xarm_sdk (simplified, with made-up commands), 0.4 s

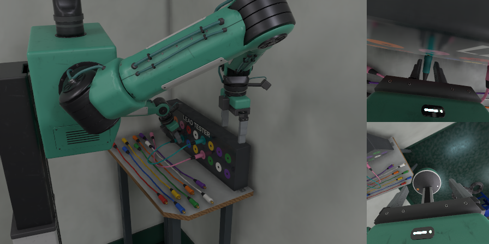R 489 -108 1221, 0 0 -100, 0 -100 0, 110. L 511 542 866, 41 9 -91, 21 -98 0, 31. Base. Camera 20 -1059 1738, 28 86 -42, 95 -31 0
right.set_servo_cartesian([488.8, -107.6, 1220.5, 179.9, 0.1, 0.0])
right.set_gripper_position(850)
left.set_servo_cartesian([511.2, 541.7, 866.2, 179.8, -24.6, 12.4])
left.set_gripper_position(242)
base.move(0.0, 0.0, 0.0)

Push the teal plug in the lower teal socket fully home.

right.set_servo_cartesian([489.0, -107.9, 1220.4, 180.0, 0.1, 0.0])
left.set_servo_cartesian([511.1, 542.5, 865.0, 179.9, -24.6, 12.4])
left.set_gripper_position(3)
base.move(0.1, 0.0, 0.0)
